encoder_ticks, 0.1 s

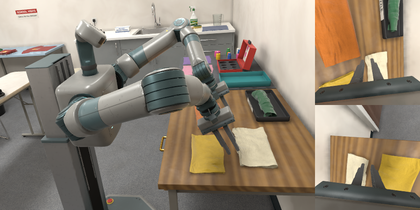R joints 120 29 -122 120 -104 63 4, 622 -122 895, 45 0 -89, -89 0 -45, 25. L joints 120 30 -123 119 76 -61 1, 632 141 897, 46 0 -89, 89 0 46, 25. Torso joints 574. Base. Camera 500 -989 1497, -16 89 -42, 99 13 -9
3408,2372,664,3411,860,2760,2096,25,3418,2394,644,3401,2910,1353,2064,25,574,0,0,2048

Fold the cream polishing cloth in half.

3410,2370,670,3402,879,2764,2106,28,3426,2398,647,3405,2918,1350,2060,25,575,0,0,2048
